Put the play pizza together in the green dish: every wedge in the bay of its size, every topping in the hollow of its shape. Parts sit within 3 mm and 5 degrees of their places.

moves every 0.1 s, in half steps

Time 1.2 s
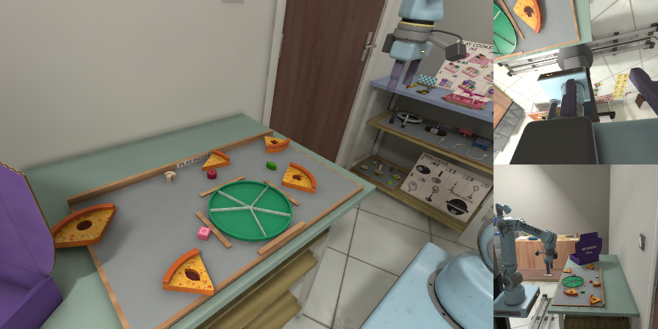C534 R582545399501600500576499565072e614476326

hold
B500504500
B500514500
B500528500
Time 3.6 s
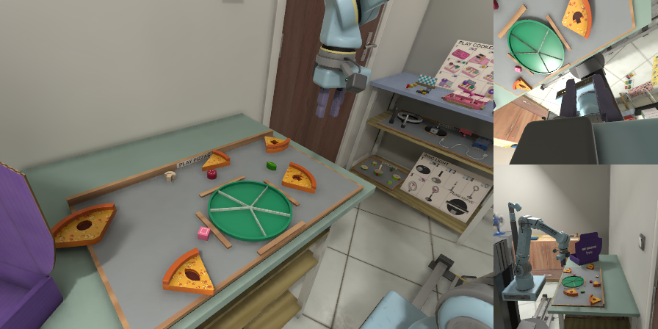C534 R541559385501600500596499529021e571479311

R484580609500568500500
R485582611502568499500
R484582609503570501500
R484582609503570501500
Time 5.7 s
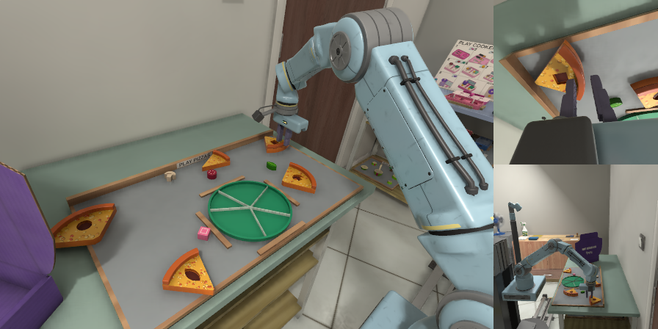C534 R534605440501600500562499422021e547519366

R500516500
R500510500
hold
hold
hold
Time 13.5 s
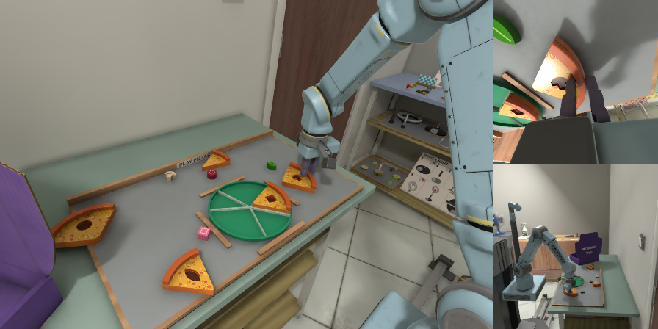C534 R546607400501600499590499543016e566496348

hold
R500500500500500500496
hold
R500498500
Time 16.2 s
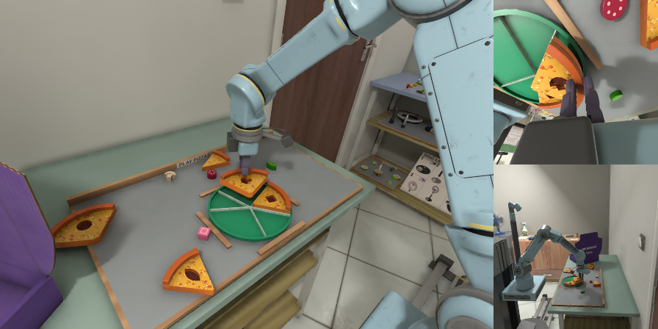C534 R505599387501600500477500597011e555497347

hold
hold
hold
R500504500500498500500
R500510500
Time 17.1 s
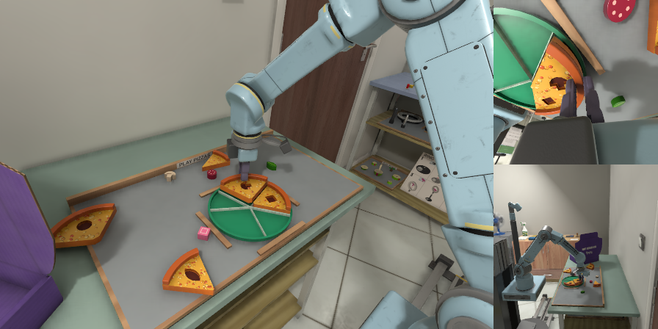C534 R505603387501600500476500597011e553499349

R500514500
R500512500
R500508500
R500506500
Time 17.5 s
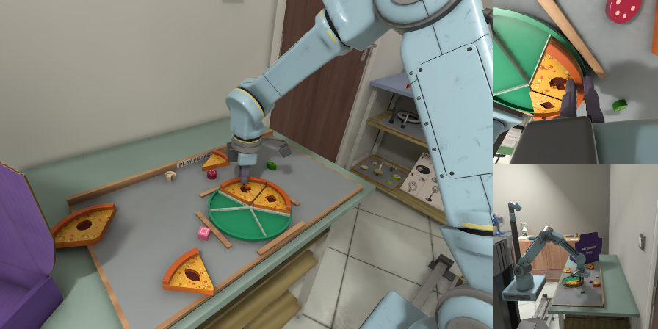C534 R505606387501600500476500597011e553500350

hold
hold
R500502500500500500510
hold
R500502500
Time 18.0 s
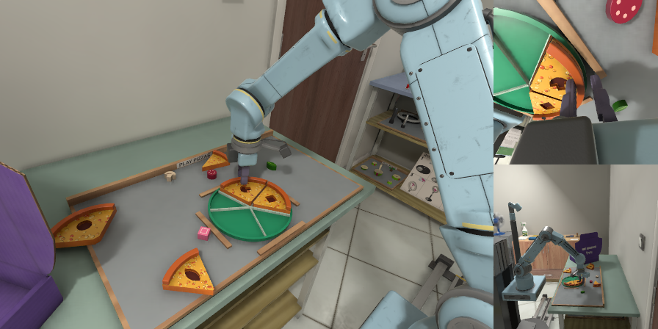C534 R505606387501600500476500597021e553500350

hold
R499496498
R501488497
R498480504500504500500
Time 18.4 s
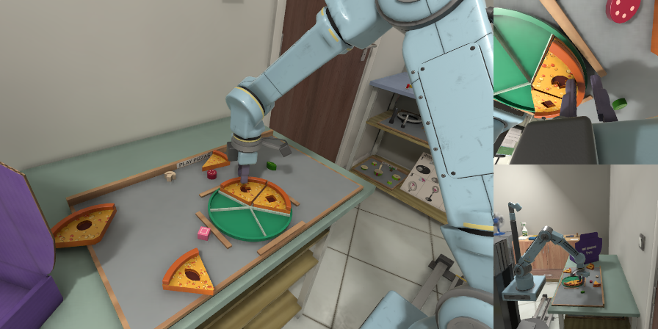C534 R505604387501600500477500597021e553500349

R492476514500512500500
R477478538500534500500
R460484572500566500500
R446492598498586501500
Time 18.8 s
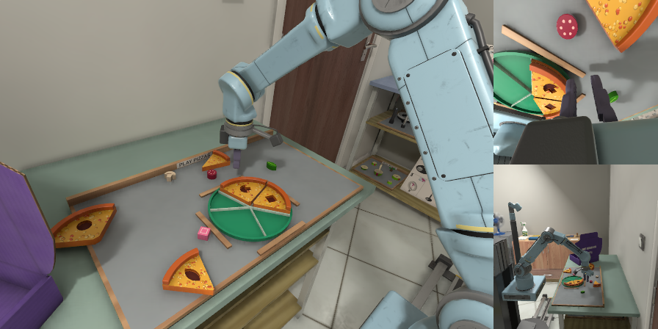C534 R498600398501600500513500599021e549502351

R442498603500592500500
R450502586500578500500
R463508561500556500500
R482510535503532501500
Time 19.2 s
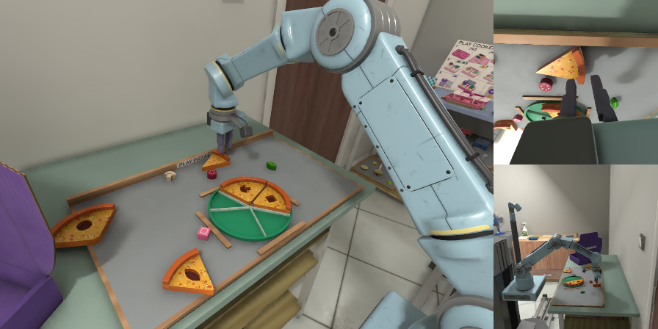C534 R489601415501600499560500580021e538516358

R492510514503514501500
R498508504
R501506502
hold
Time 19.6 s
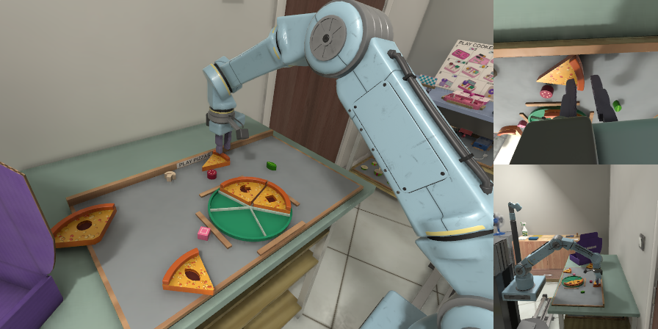C534 R488603416501600500563499578021e536518359

hold
hold
R500504500
R499510498
R499516498
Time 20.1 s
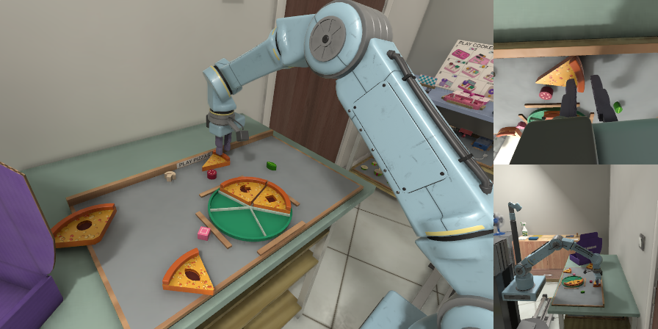C534 R488604416501600500563499578021e536518359

R500516500
R501514502
R500510500
hold
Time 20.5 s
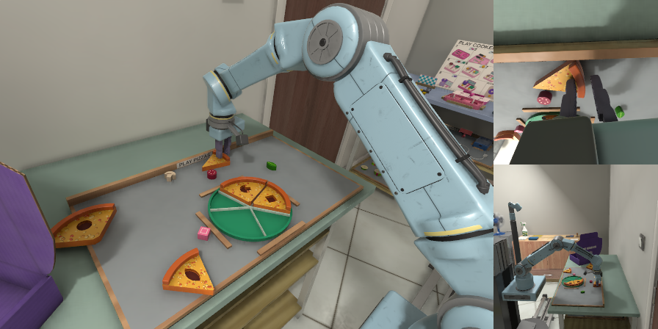C534 R488607416501600500563499578021e536519360

hold
hold
R500500500500500500488
hold
hold
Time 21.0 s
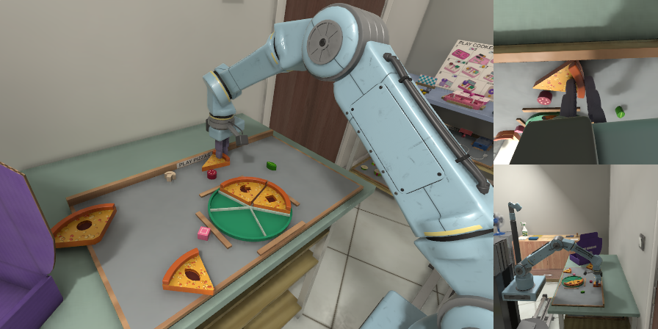C534 R488607416501600500563499578013e536519360

hold
R501500502500500500496
hold
hold
hold
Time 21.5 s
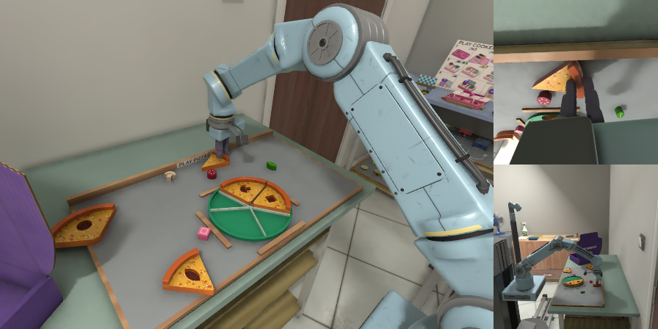C534 R488607416501600500563499578011e536519360

R499496498
R499486498
R500474496500496500500
R502460492500488500500
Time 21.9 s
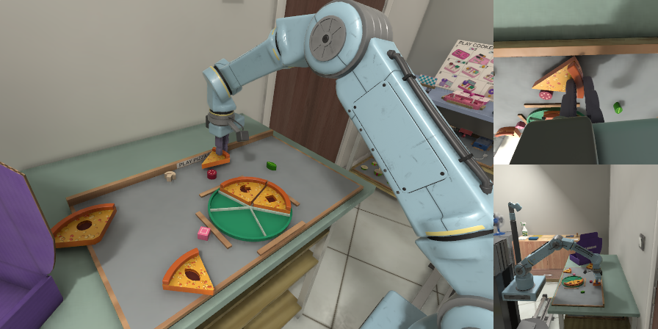C534 R488604416501600500562499579011e536518359

R501458476500466500500
R502468454499438498500
R502482435499416498500e533462481
R503490425498404501500
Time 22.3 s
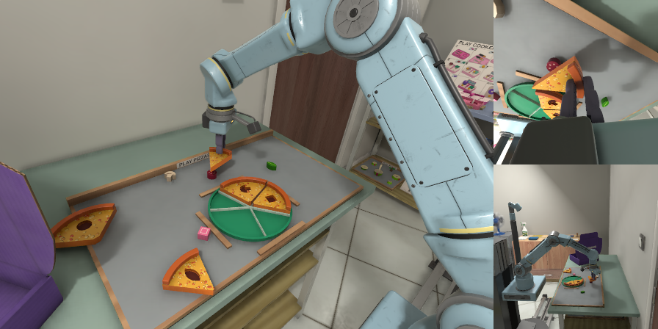C534 R489597404501600500514499599011e541510355

R504496424498398501500
R502500421500394500500
R502500423500396500500
R503500422497396499500
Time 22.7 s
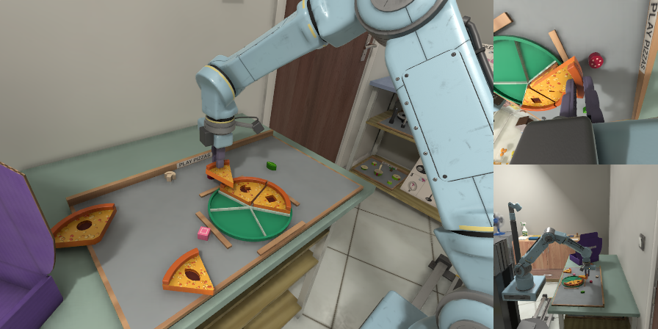C534 R489597387501600500439500579011e548503351

R504502427497402499500
R502502432500410500500
R503504444500426500500
R502506461498448501500
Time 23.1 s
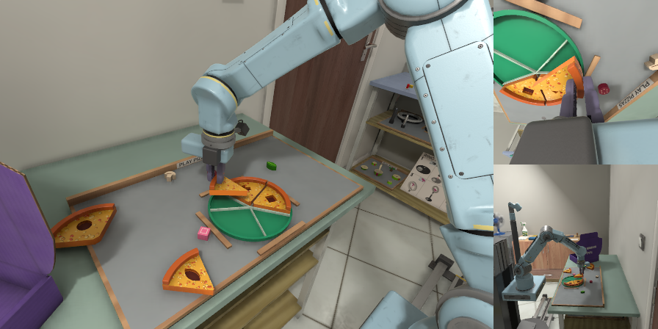C534 R490597373501600500404501528011e551500348

R502508480498470501500
R500508493
R499506498499498498500
R500504500
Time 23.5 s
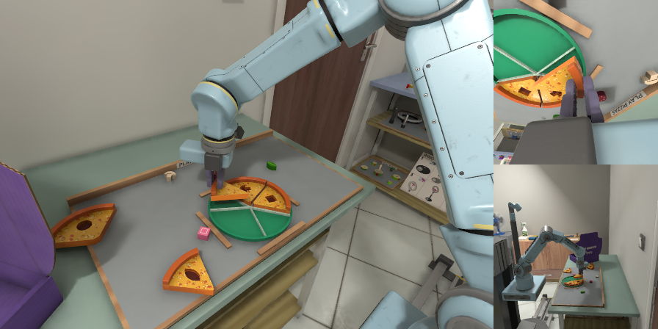C534 R490599372501600500402501519011e552500349

hold
hold
R500504500
R500510500
R500516500
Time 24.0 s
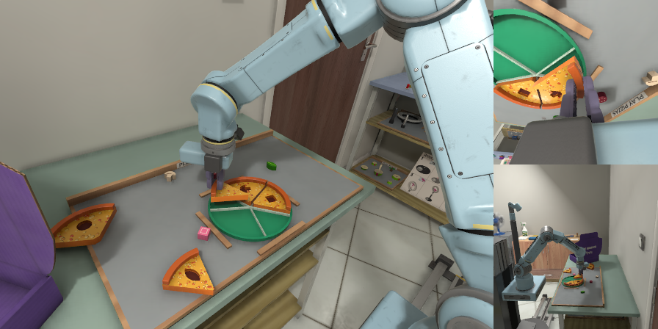C534 R490600372501600500402501519011e551500349

R500520500
R500522500
R500520500
R500514500
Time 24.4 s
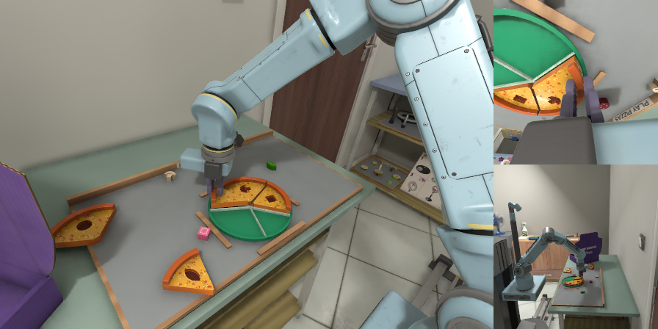C534 R490604372501600499402501520011e550502351

R500510500
R500508500
hold
R500504500
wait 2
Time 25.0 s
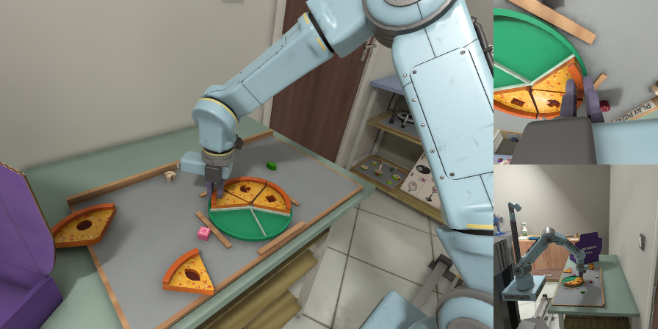C534 R490606372501600500402501519011e549503351

R500504500500500500510
hold
hold
hold
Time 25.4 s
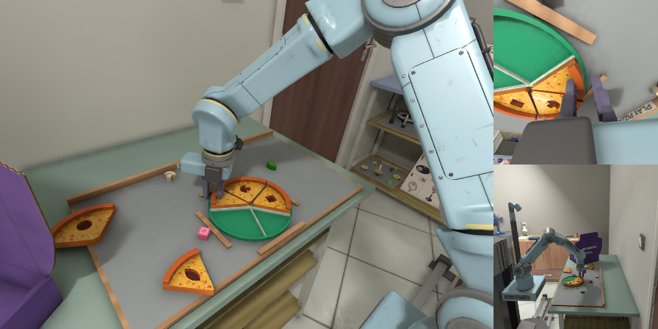C534 R490606372501600500402501519021e549503352

R500494500
R500488500
R500480493
R497476483500504500500
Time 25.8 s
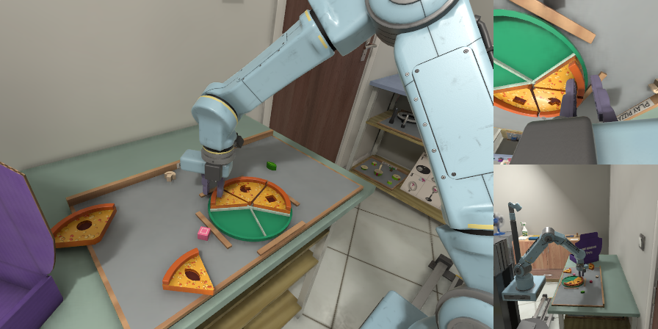C534 R490604371501600500402501520021e550502350

R490478457500510500500
R481484420500518500500
R474490391500526500500
R469496375500530500500
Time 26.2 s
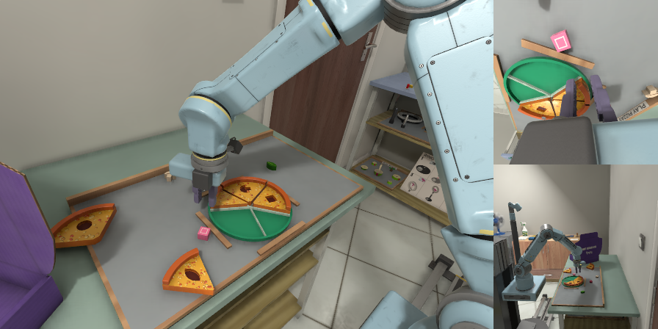C534 R486600355501600500405501532021e547497341

R470502373500530500500
R472502380500528500500
R478504405500522500500
R485508434500516500500
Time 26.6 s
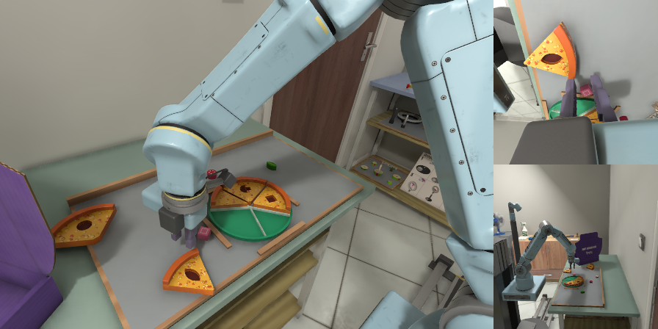C534 R480601330501600500414500551021e539493329

R491508463500510500500
R496506486
R499506498
hold
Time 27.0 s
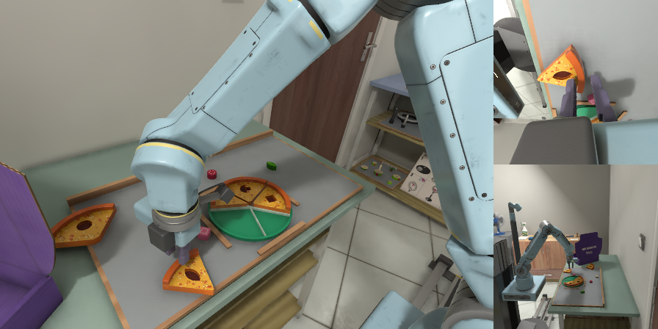C534 R479602325501600500416500554021e537493327

R500502500
hold
hold
R500506500
R500510500
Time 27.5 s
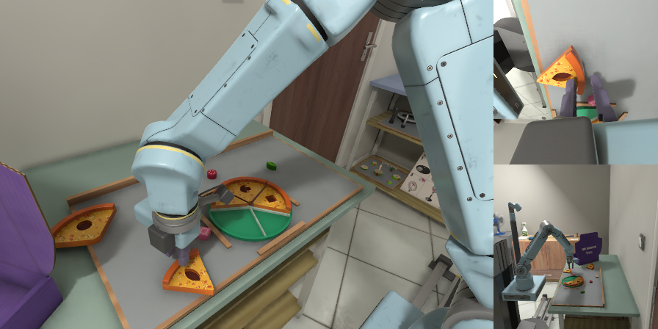C534 R479603325501600500416500554021e536494327

R500514500
R500518500e491510513
R500516500
R500510500
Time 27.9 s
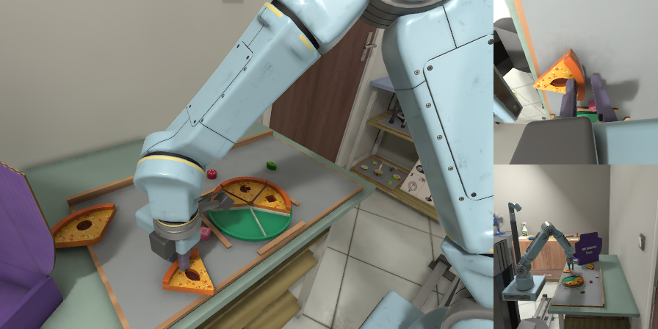C534 R479606325501600500416501554021e534495329

hold
hold
hold
R500500500500500500488
hold
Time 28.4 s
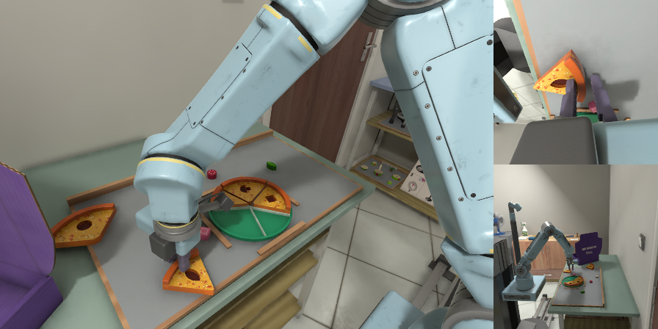C534 R479607325501600500416500554021e534496329

hold
hold
R500500500500500500496
hold
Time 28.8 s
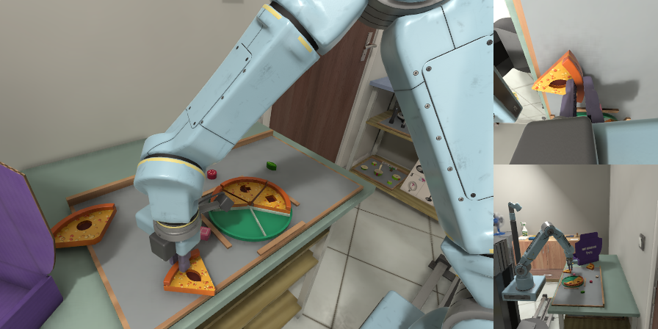C534 R479607325501600500416501554011e534496329

R500498500
R500490500
R501482502
R504468502500508500500
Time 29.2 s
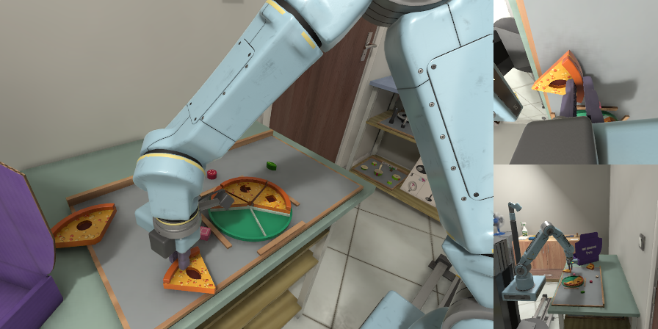C534 R479605325501600500416500554011e535495329

R509460506500520500500
R523464514500546500500
R537476524500574500500
R544486529500592500500
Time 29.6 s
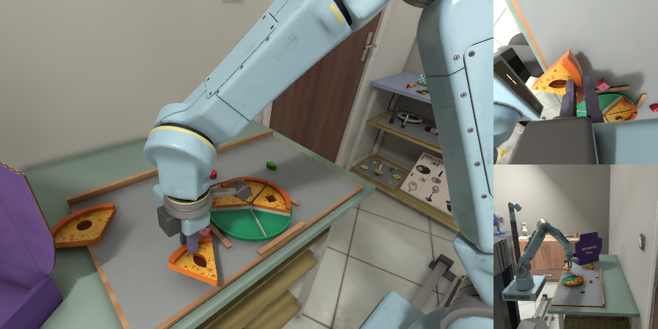C534 R484597328500600500439500580011e542489324

R548494531500602500500
R551500532500606500500
R551500532501604497500
R550500535501604497500
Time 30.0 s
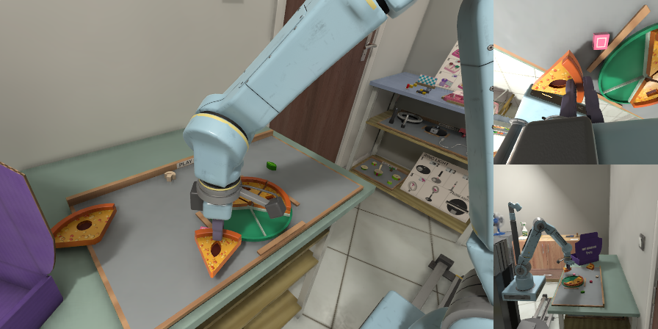C534 R495597335501600500514500599011e547486319

R550500535500604500500
R551500532500606500500
R551498532502606499500
R552498534502606499500
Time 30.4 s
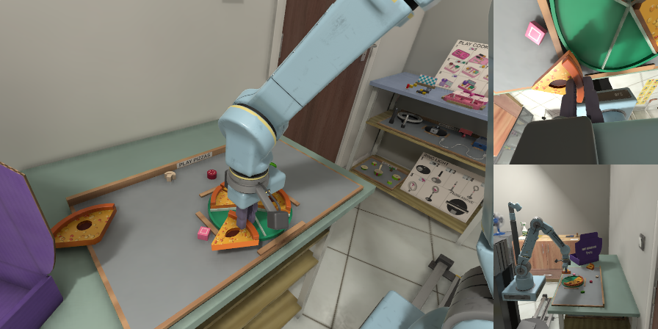C534 R506597343501600500581499558011e551483315

R550500535500604500500
R549500533500604500500
R549500533500604500500
R547500530500596500500
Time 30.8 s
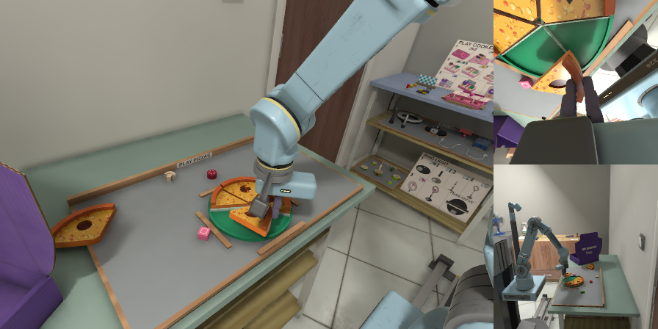C534 R516596349501600500600499492011e554482314

R540502527500584500500
R530506521500564500500
R520508513500540500500
R510508505499520498500
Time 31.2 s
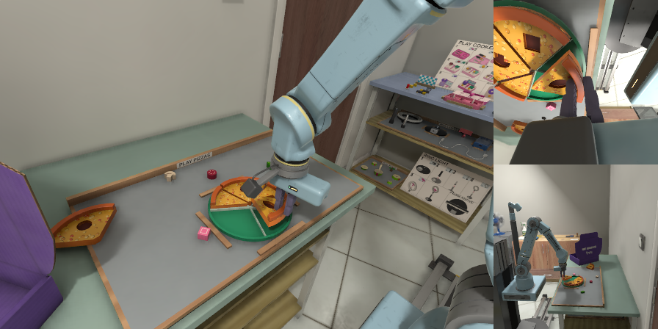C534 R524598355500600500578500438011e554482314

R504506502
hold
R500502500
hold
hold
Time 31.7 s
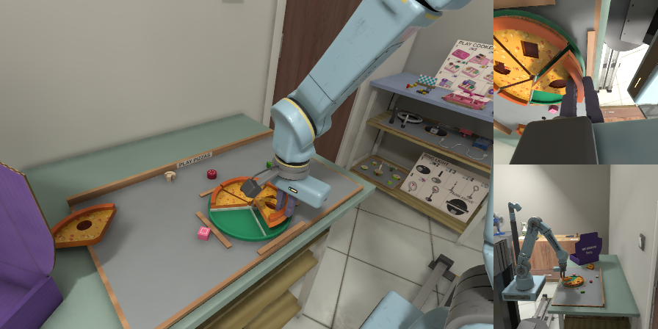C534 R524599355501600499577499436011e554483315

hold
R500504500
R499510498501502502500
R499516498
R500520500
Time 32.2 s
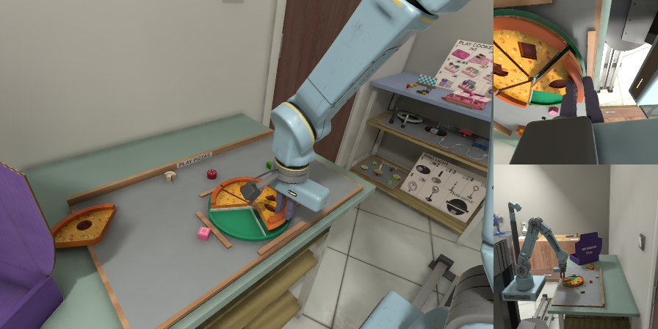C534 R524601354500600500576500435011e552483316

R498520501
R500518500
R500514500
R500512500
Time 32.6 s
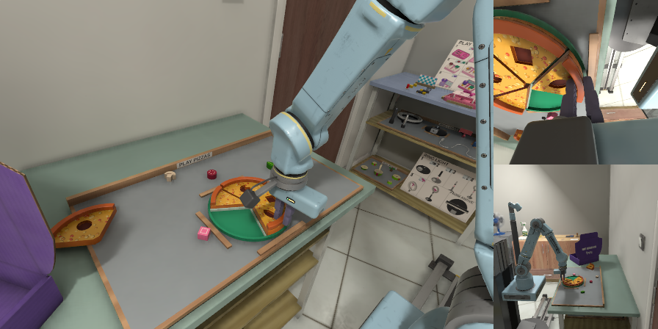C534 R524605355500600500576500435011e550485319

R500508500
R500506500
hold
hold
R500502500500500500510
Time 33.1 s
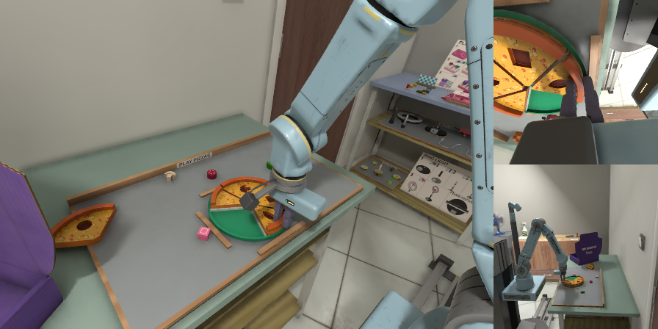C534 R524606355500600500576500435011e549485319

hold
hold
hold
R500494500
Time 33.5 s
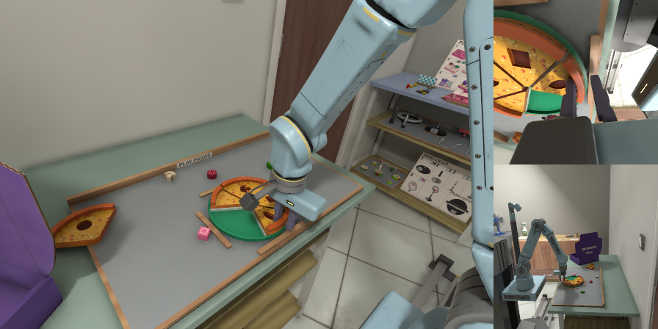C534 R524606355500600500576500435021e549485320

R498486501
R493480500
R484478501
R458478501
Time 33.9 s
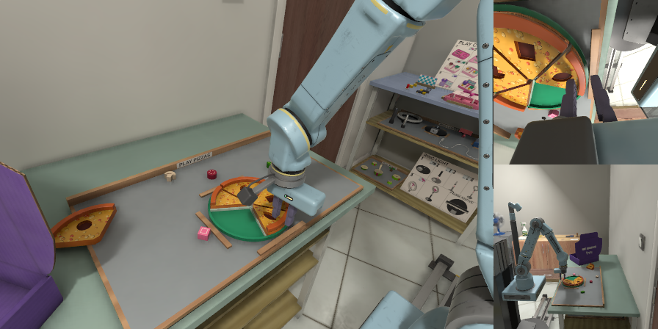C534 R522602355500600500576500435021e550484317

R422484497
R391492495500498500500
R377498497
R369500498500498500500
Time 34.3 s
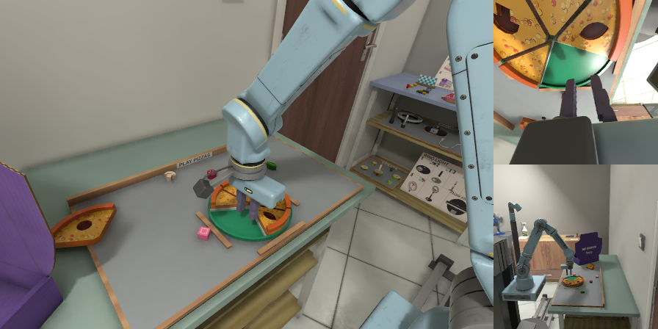C534 R501600354501600500576500436021e540488317

R367502496e429538511
R369502495
R370500496500498500500
R366500494
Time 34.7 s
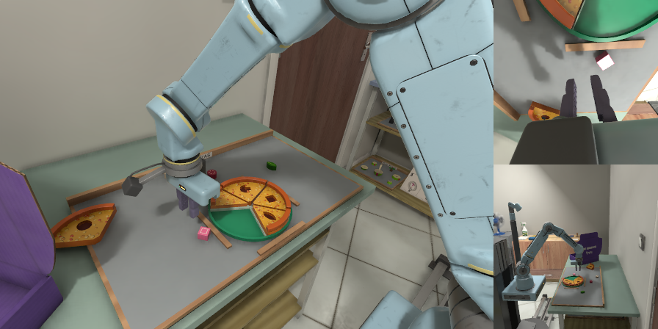C534 R475600354501600500577499436021e524497318

R367502496
R370502496
R377502497501498502500
R385502497
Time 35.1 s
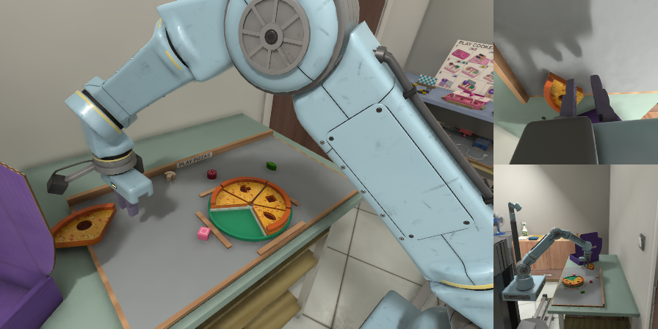C534 R446600353502600500577499437021e507512319

R397502498499498503500
R410504500
R432506500
R452510499
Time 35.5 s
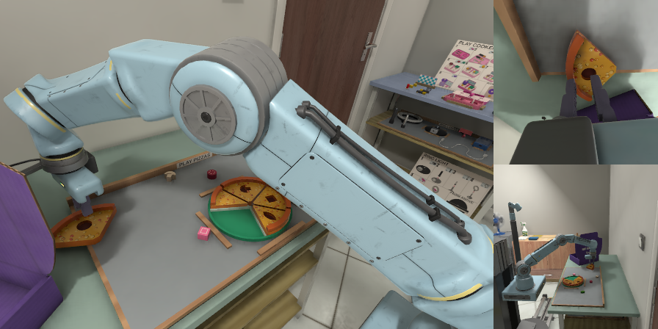C534 R425601352501600500578499437021e495529320

R474508500
R489508502
hold
hold
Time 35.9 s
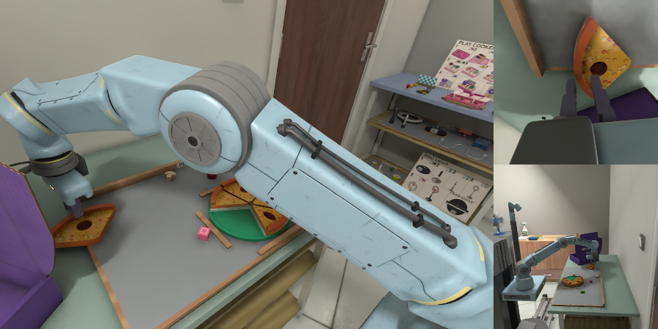C534 R420603352501600500578500437021e493533320

R500500500
hold
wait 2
R499506503
R500510504
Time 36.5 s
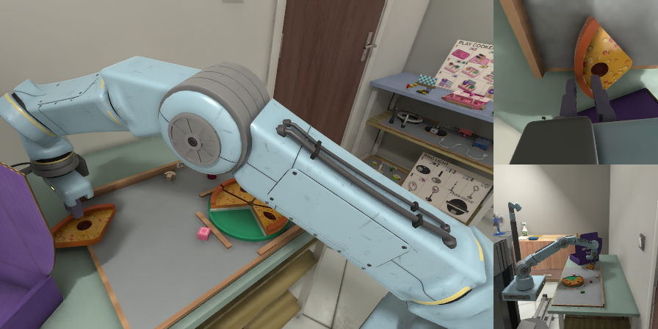C534 R420604352500600500578500437021e493534320

R499514503
R500514500
R500514500
R500508500
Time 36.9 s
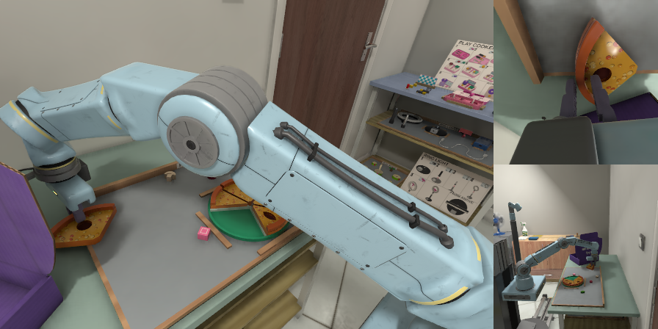C534 R420607353500600500578500437021e492535321

R500504500
hold
hold
R500500500500500500488
hold
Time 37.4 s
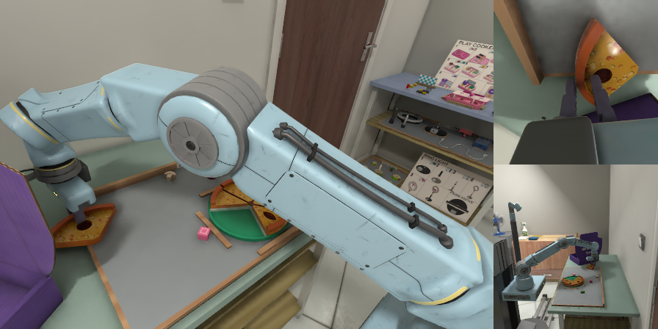C534 R420607353500600500578500437020e492535321

hold
hold
R500500500500500500496
hold
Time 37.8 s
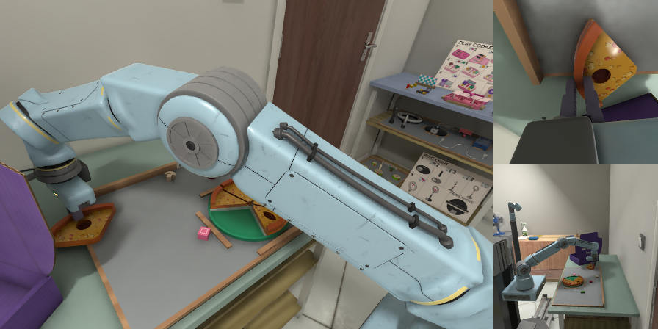C534 R420607353500600500578500437011e492535321

hold
R500492500
R502482499500498500500
R512466500500492500500
